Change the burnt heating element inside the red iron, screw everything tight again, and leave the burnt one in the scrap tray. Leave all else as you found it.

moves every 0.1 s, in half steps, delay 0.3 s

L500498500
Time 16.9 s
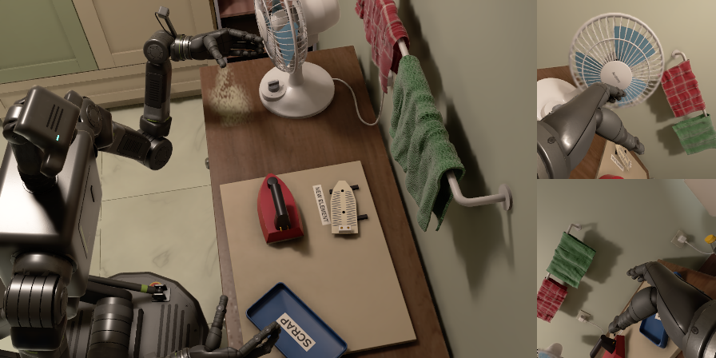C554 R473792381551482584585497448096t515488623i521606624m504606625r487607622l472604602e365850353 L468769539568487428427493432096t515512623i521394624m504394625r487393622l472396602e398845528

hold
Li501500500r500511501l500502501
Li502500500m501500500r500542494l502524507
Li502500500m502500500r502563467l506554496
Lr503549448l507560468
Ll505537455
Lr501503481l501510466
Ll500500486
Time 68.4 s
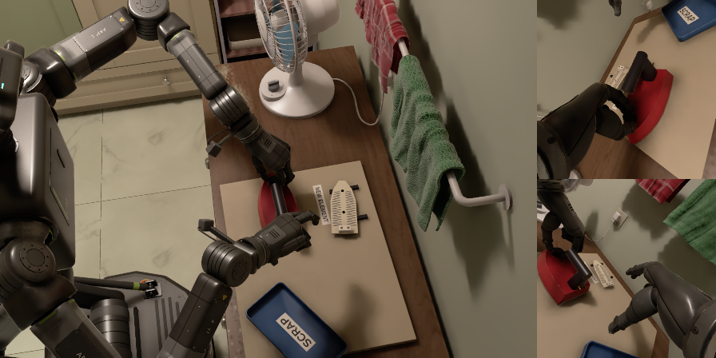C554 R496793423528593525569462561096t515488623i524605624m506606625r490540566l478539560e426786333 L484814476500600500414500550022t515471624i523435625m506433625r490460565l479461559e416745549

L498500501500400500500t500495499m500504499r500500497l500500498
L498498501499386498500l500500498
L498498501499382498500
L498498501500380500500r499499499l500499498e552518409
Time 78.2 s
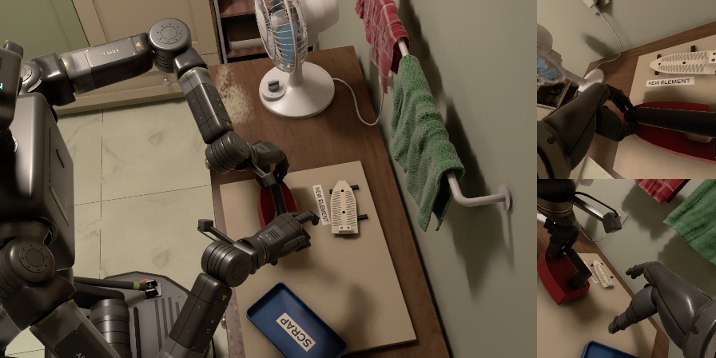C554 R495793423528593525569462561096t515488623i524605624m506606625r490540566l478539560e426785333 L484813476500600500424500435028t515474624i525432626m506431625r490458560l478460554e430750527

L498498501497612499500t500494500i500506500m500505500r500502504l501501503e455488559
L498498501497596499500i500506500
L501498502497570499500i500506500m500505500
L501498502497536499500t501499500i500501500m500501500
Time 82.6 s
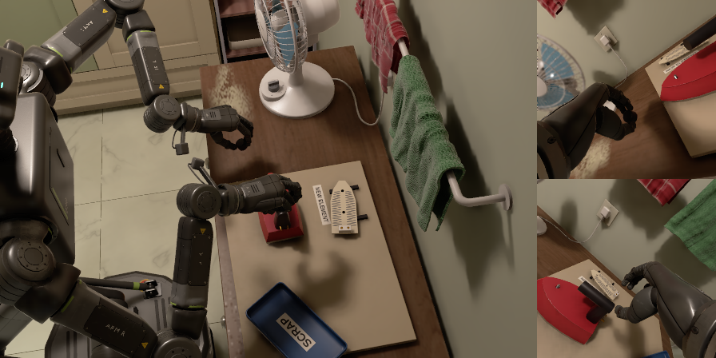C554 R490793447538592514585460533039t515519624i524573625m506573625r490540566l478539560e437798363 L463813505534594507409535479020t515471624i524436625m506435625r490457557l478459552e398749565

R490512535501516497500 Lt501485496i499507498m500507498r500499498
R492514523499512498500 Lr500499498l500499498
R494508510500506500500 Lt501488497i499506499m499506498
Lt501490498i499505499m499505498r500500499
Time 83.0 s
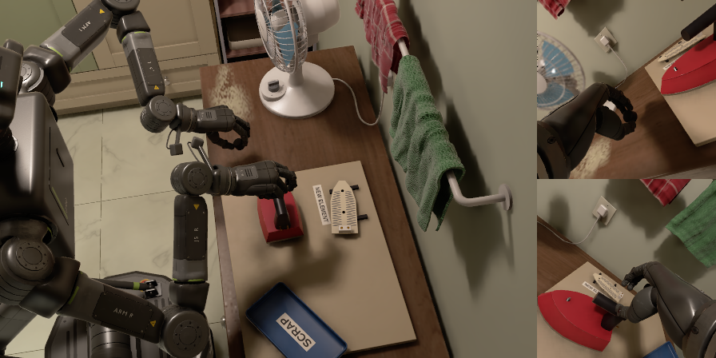C554 R488794456541591510588458521037t515520624i523573625m506573625r490540566l479539559e438799376 L462815507537593508409537482019t515470624i524436625m506435625r490458558l478459553e394751567

Lt501492498i499504499m500504498
Lt500494499i499503499m500503499
Lt500495498r500500501l501500501
Lt500496499i499502500m500502500r500501502l501501502
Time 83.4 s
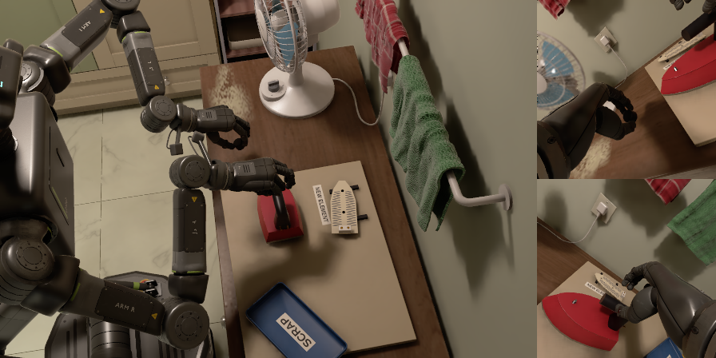C554 R487796459541591508589458518038t515520624i523573625m506573625r490540566l479539560e438800381 L462815507536593508409537482019t515470624i524437626m506435625r490457557l478458551e394750567

Lt500496499r500501503l501501503
L499498498t500494499i500503499m500503499
hold
Lt500495499i500502499m500502499
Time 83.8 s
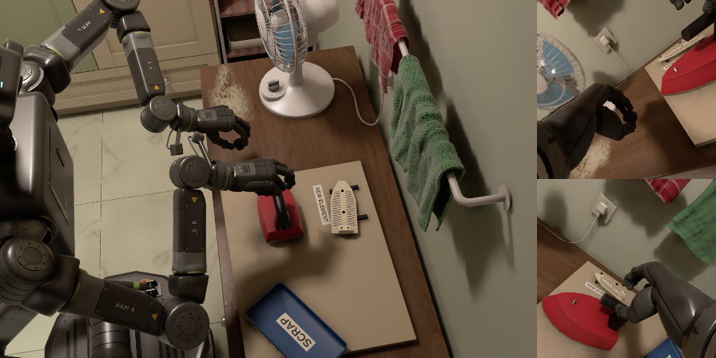C554 R487796459541591508589458518038t515520624i523573625m506573625r490540566l479539560e438800381 L462815507536593508409537482021t515471624i524436626m506435626r490458558l478459553e394750567

L500498496t500496499r500500501
R498498497 Ll500501501
Lt500494499
Lt500493498i499503499m500503499
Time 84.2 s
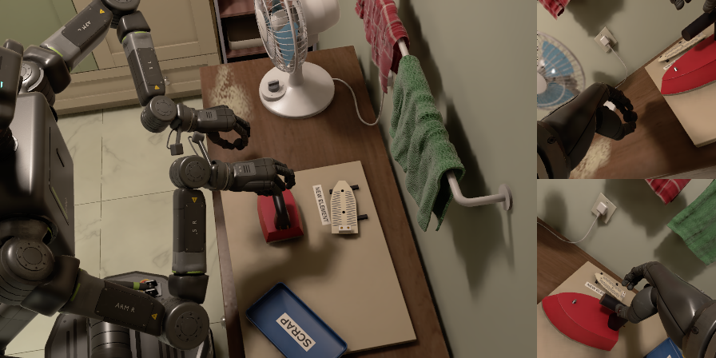C554 R487796459541591508589458518038t515520624i523573625m506573625r490540566l479539560e438800381 L462815507536593508409537482020t515471624i524436625m506435625r490458560l479459554e394750567

Lt500492498r500500498l501499499
Ll501499498
R498500497 Lt501491498i499504499m500505498r500499498
R498512497 Lt501490498i499505499r500499498l500499498
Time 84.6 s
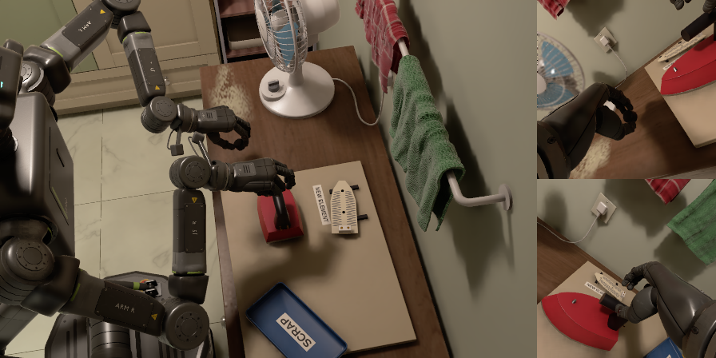C554 R487796458541591508589458518038t515520624i523573625m506573625r490540566l479539560e438800381 L462815506536593508409537482020t515471624i524436625m506435625r490458561l478460555e394751567

R499524498 Lr500499498
R497532499 Lr500499498l500499498
R497532499t500502500i500498500m500497500 Lt500492498i500504499m500504499
R498528497t500504500i500496500m500495500 Lt500494498i500503499m500503499
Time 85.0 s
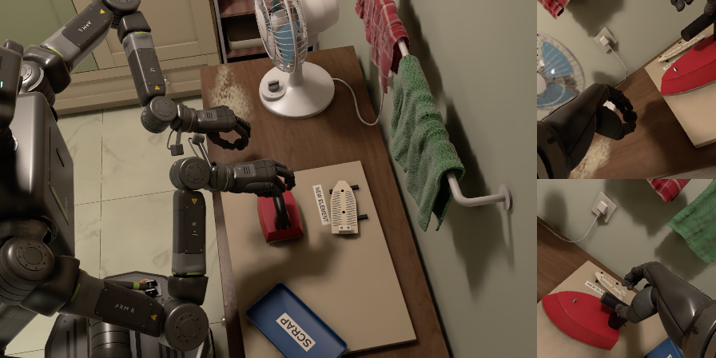C554 R487797458541591508589458518038t515520624i523573625m506573625r490540566l479539560e437801380 L462815506536593508409537482019t515471624i524436625m506435625r490458558l479459553e394751567

R498520497i500496500m500495500 Lt500495498i500502499m500502499r500501501l500501501
R498510497t500504500i500496500m500495500 Lt500496499i499502500r500501502l501501502
Ri500496500m500495500 Lt500494499m500503499r500501503l501501503
Rt500503500i500496500m500495500 Lt501489498i499505499m500505499
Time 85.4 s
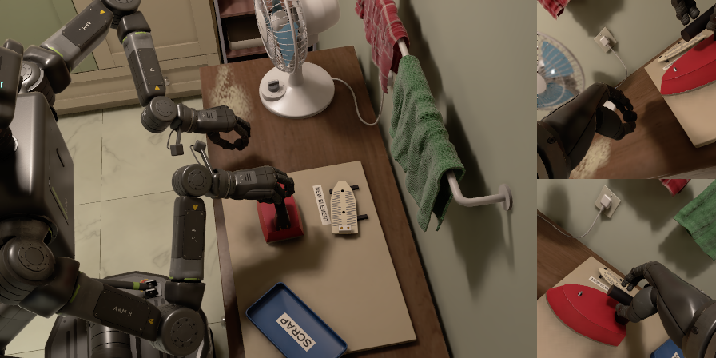C554 R487804458541591508589458518032t515523624i523571625m506569625r490540566l479539560e435804379 L462815506536593508409537482020t515471624i524436625m506435625r490457556l478458551e394751567

Rt500503500i500496500m500499500 Lt501486496i499507498m500506498r499500499l500500499
Rt499503500i500495500 Lt501489497i499506498
Rt499499500i500495500 Lt500492498i499504499m500504498r500499497
Rt500502500i500499500m500497499 Lt500494499i499503499m500503499r500499499l500499499
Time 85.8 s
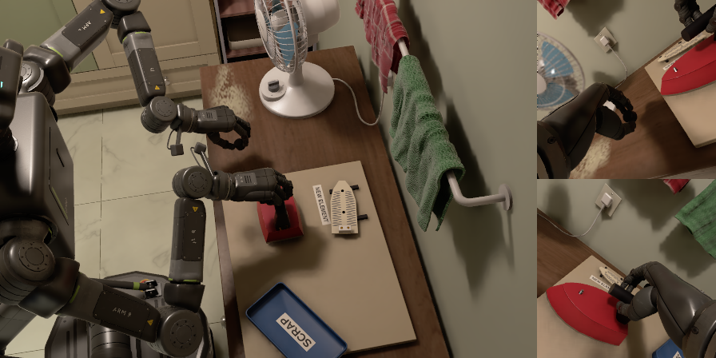C554 R487805458541591508589458518024t516526624i523566625m506564626r490540566l479539560e434804379 L462815506536593508409537482019t515470624i524436626m506435625r490458559l479459554e394751567

Rt501509498i499496498m500494498r500500498l500500498 Lt500496499i500502499l500500501
Rt502516496i499494498m500492497r500500497 Lm500502499r500501502
R499490498t502516495i499493497m500492497r500500497l500500497 Lt500497499i500501500m500501500r500501503l501501502
R499474498t501516496i499492498m500491497r500500497e514486504 Lt500495499i499502500m500502500r500501503l501501502
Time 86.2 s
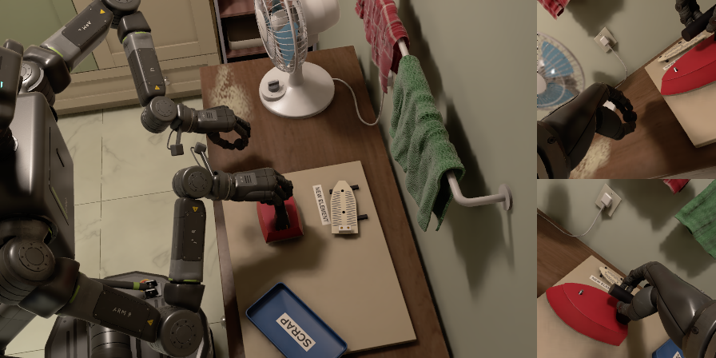C554 R487805458541591508589458518022t515527624i524564626m506564625r490540566l479539559e434804379 L462815506536593508409537482020t515471625i523436626m506435625r490457557l478459552e394751567

R497458499r500500497l501500498 Lt500491498i499504499m500504499r500500501l501500501
R497450499t501516495r500500497l501501498 Lr500499498l500499499
R498448497t501517495r500500497l501501498 Lt500493498
R498448497r500500497l500500498 Lt501494499i500503500m500503499
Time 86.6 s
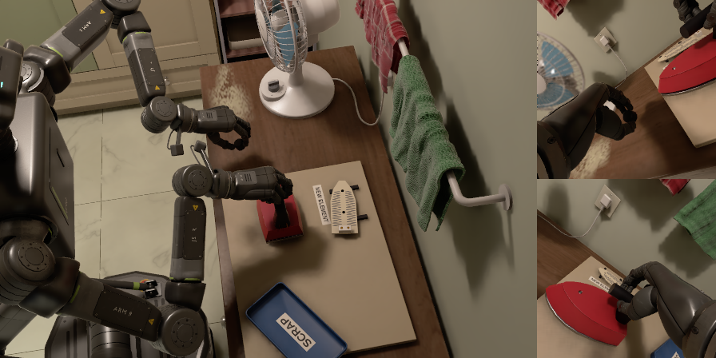C554 R487802458541591508589458518020t516528624i523563625m507563625r490540562l479540556e435803379 L462815506536593508409537482020t515471624i524436626m506435626r490459560l479460554e394751567

R507452484500496500500l500500498 Lt501495499
R523458467500492500500 Lr500501501
R542468440500486500500r500501498l500501498 Lt500496499i499502499m500502499l501501501
R556480420500482500500e500478406 Lr500501502l501501502
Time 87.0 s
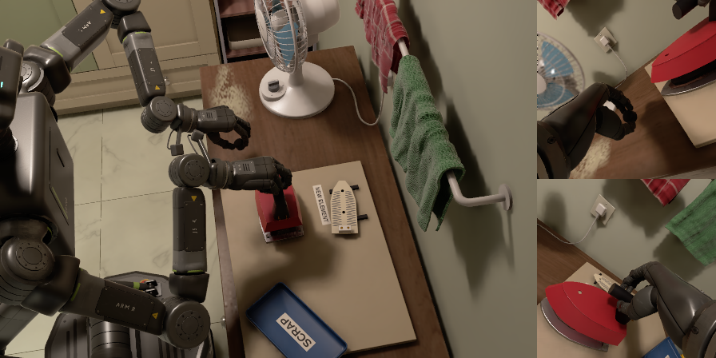C554 R487793458541591508589458518020t516528624i523563625m507563625r491540559l479540553e438800381 L462815506536593508409537482020t515471624i524436626m506435625r490458558l478459553e394751567

R565492408500478500500 Lt500497499r500500502
R566500406502478499500r499502499l500501499 Li500501499r500500502l500500502
R567508407502478499500 L499498498t500495499i500502500
R567512407500478500500 Lt500491498i500503499m500503499l500500499
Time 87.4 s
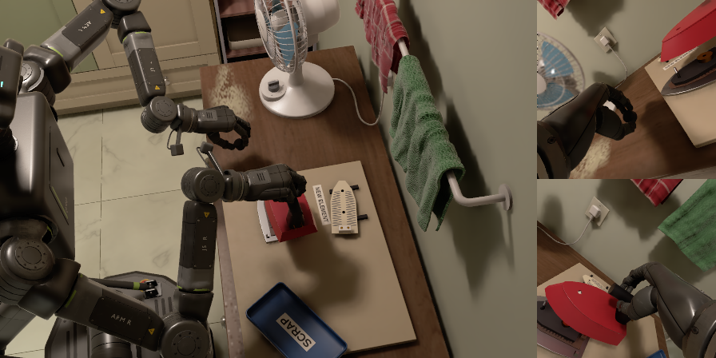C554 R496788446540591512587459527020t516528624i523563625m507563625r491541557l479541551e440796371 L462815506536593508409537482021t515471624i524436626m506435625r490459560l479460555e394751567

R567516407500478500500 Lt501487497i499506499m500505498r500500498
R567518407500478500500 Li499506498m500506498r500500497l500499498
R566524410500478500500 Lt501490497m500505498l501499498
R566526410499478498500 Lt500492498i499504499r500499497l500499498
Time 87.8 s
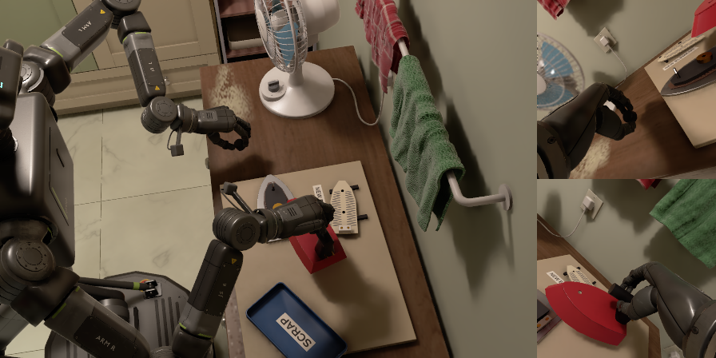C554 R510790428537591518582459541020t516528624i523563625m507563625r490542556l478542551e436791351 L462815506536593508409537482020t515471624i524436625m506435625r490459561l478460555e394751567

R561532417501478497500 Lt500493498i499503499m500504499l500499498
R553534427501482497500 Lm500503499l500500499
R539536446500486500500 Lt500493498
R523534467500490500500
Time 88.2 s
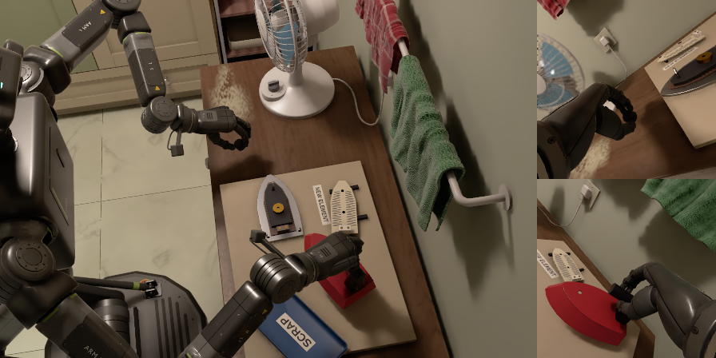C554 R524796410534591523574459553020t516528624i523563625m507563625r490542556l478542551e432785340 L462815506536593508409537482019t515471624i524437625m506435625r490458558l478459552e394751567

R508528486 Lt501491498i500504499m500504499
R500522496 Lt501489497i499505499m500505498
R498514501 Lt501488497i499506499m500506498r499499499
Lt501489497l500499499
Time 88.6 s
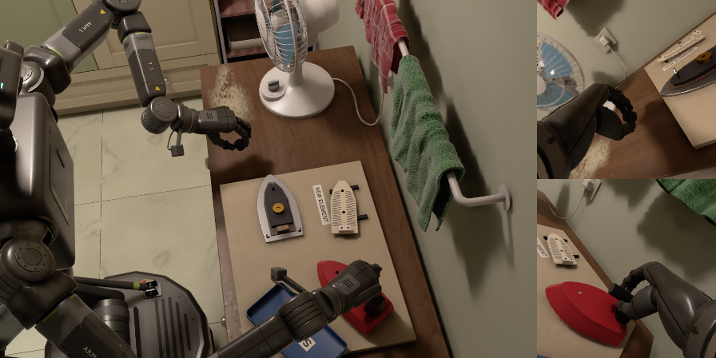C554 R531804400532591527569459559020t516528624i523563625m507563625r490542556l478542551e432783338 L462815506536593508409537482020t515471624i523436625m506435625r490458557l478459552e394751567

Lt501490497i499505498m500505498
Lt501492498
Lt500493499i500503499m500504499
Lt501491498i500504499
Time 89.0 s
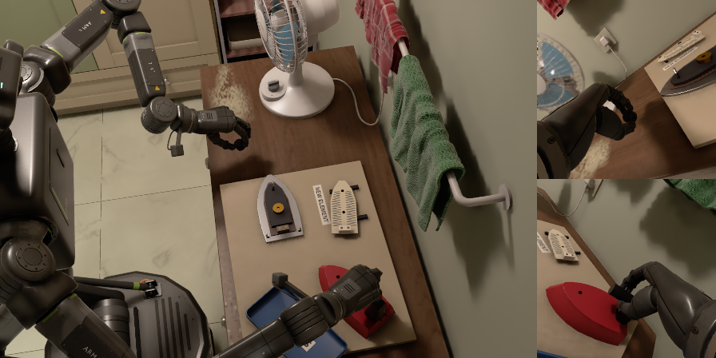C554 R531807400532591527569459559020t516528624i523563625m507563625r490542556l478542551e432785339 L462815506536593508409537482019t515470624i524437626m506435625r490457556l478458551e394751567

Lt501487497i499505499m500505498
Lt501489497
Lt500491498i499504499m500504498
Lt500493498m500503499
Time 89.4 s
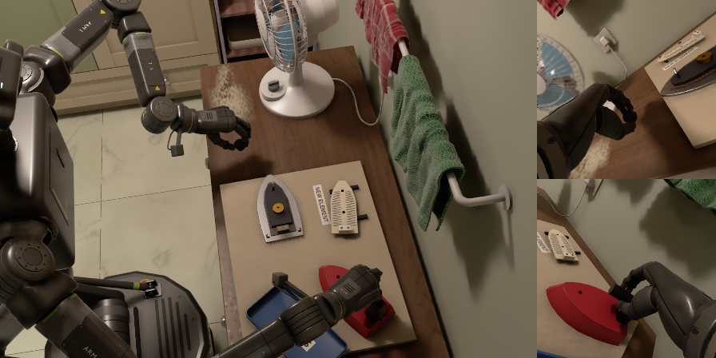C554 R531807400532591527569459559020t516528624i523563625m507563625r490542556l478542551e432785339 L462815506536593508409537482019t515471624i524437625m506435625r490457556l478458551e394751567

Lt500494498i500503499r500500501l501501501
R497496502 Lt500495498r500501502
Lt500494498l501501502
R497496502t502517495m499492497r500501500 Lt501490498i499504499m500505499l500500501
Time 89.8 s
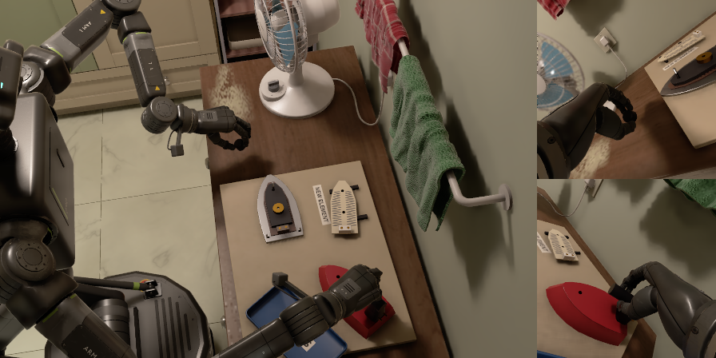C554 R531806400532591527569459559020t516528624i523563625m507563625r490542556l478542551e432785339 L462815506536593508409537482020t515471624i524436625m506435625r490457556l478458551e394751567

Lt501485496i499507498m500507497
Lt502482495i498508498m500509497r500499499l500500499
Lt501484496m500508497r500499498
Rt501513496i499494498m500494497 Lt501487497i499506499m499506498l500499499
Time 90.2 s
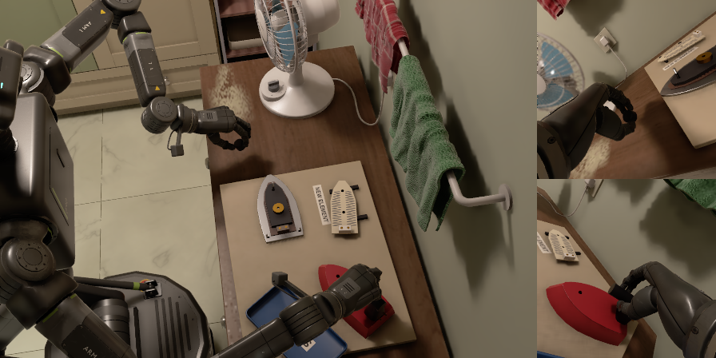C554 R531806401532591527569459559020t516528624i523563625m506563625r490543556l478542551e432785339 L462815506536593508409537482019t515470624i524437625m506435625r490458558l478459553e394751567

R498496501500498500500t500504499i500498499m500498499 Lt501489497i499505498m499505498l500499499
Rt500499500i500501500m500501500 Lt501492498i499504499m500504499
Rt500499500m500502500 Lt501494498i499503499m500503499
Rt500499500i500502500m500502500 Lt500495499i500502500r500501501l501501501
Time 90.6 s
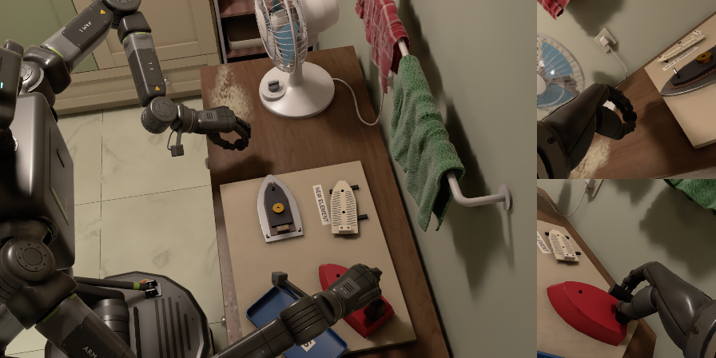C554 R531806401532591527569459559020t516528624i523563625m506563625r490543556l478542551e432785339 L462815506536593508409537482019t515470624i524437626m506435625r490457557l478458552e394751567

Rt500499500i500503500m500503500 Lt500496499m500502499r500501502l501501502
Rt500495500i500507500m500507500r500499501l500499501 Lr500501503l501501503
Rt500492500i500508500m500508500r500500503
Rt499495500r500499504l501498505 Lt500496499r500501502l501501502
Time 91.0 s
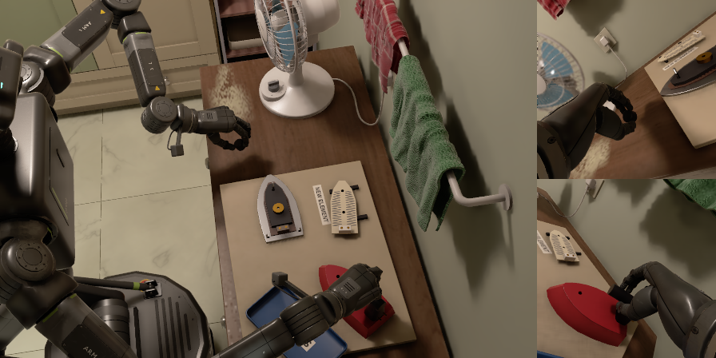C554 R531806401531591527568459560025t516525624i523565625m506565625r490543556l478542551e432785339 L462815506536593508409537482020t515471624i524436626m506435625r490458557l478459552e394751567

Rt499499500r500498507l500499504 Lt500497499
Rl501499506 Lr500500502
R497484499t500501500r500499505 Lt500495499r500500501l500500501
R497468499t500501500i500499500r500500502l501499503 Lt500492498i499503499m500503499
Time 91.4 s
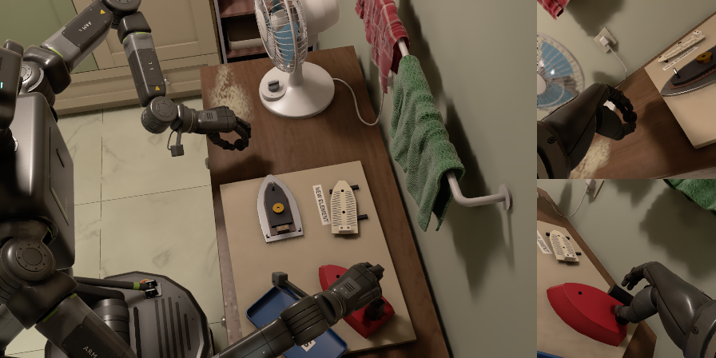C554 R531806401531591527569459560039t515519624i524573625m506573625r490542560l479540554e432785339 L462815506536593508409537482020t515471624i524436626m506435625r490459560l479460555e394751567

R498454501r500500501 Lt500490498i499504499m500504499r500499498l500499498
R495452503500502500500r500500501l500500501
R486456519500512504500 Lr500499497
R470464540499526510500 Lt501493499r500499497l500499498
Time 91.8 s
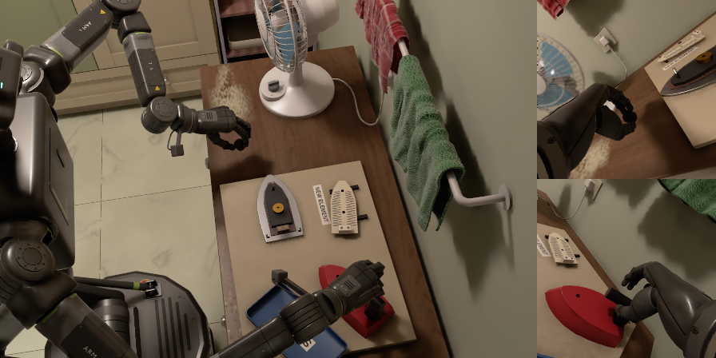C554 R531803401531591527569459560038t515520624i524573625m506573625r490540565l479539559e432784339 L462815506536593508409537482020t515471624i524437626m506435625r490459561l478460556e394751567

R450480567499540514500 Lt501495499i500503499m500503499r500500498
R440492582500548516500 Lt500496499i500502499r500501500l501500500
R435506592501554518500 Lt500497499m500502499r500501502l501501502
R436510594499558519500 Lr500501503l501501503
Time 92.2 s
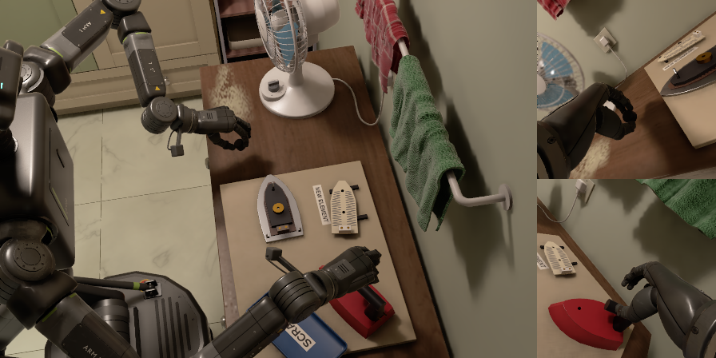C554 R527795406530593523577462552037t515520624i524573625m506573625r490540566l479539560e433781338 L462815506536593508409537482020t515471625i524436626m506435625r490457558l478459552e394751567

R434516594499560519500e540528604 Lm500501500r500501503
R434518594499560519500 Lt500493498m500502499
R435524592500560521500 Lt501490498i499504499m500504499r500499499l500500499
R435526592500560521500 Lr500499498l500500498
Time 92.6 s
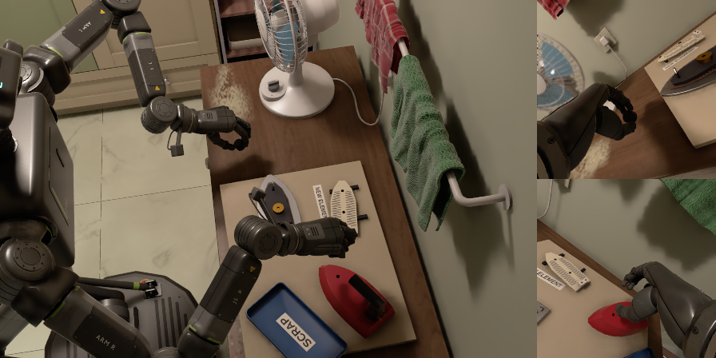C554 R515797423525596512594473519037t515520624i524572625m506573625r490540566l479539560e438787349 L462815506536593508409537482021t515472624i524437625m506435625r490459560l479460554e395751567

R439528583499556519500 Lt501489497i499505498m500506498r500499497
R445526577498548517500e508496617 Lt501491498i499505499m500505498l500499498
R449526572498542517500e533442575 Lt500494498i499504499m500504498r499499498
R455524562500538516500e554392543 Lm500503499
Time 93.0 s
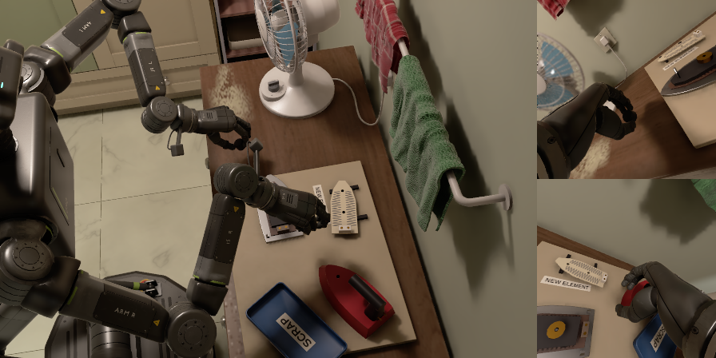C554 R501802441515599504597486479037t515520624i524572625m506573625r490540566l479539560e444791374 L462815506536593508409537482019t515470624i524436625m506435625r490458559l479460554e395751567

R462524547499540514500e549382539 Li500503499
R468526536501536513500e528414546 Lt500491498i500504499m500503499
R474526531501528511500e509452545 Lt501488497i499505499m500505498
R482520521501518506500e501480534 Lt501487497i499506499m500506498
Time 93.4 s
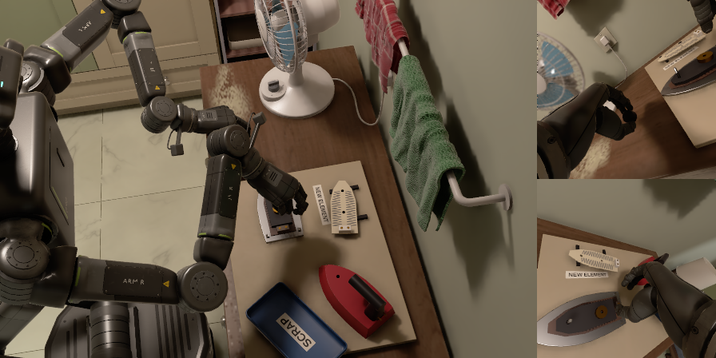C554 R491807455506600500588495452037t515520624i524572625m506573625r490540566l479539560e450782391 L462815506536593508409537482020t515471624i523437625m506435625r490457557l478459552e395751567

Lt501488497r500500499l500500499
R496500500501502502500 Lt501490497i499505498m500505498
Lt501492498i499504499m500504499
Lt500494499i499503499m500503499
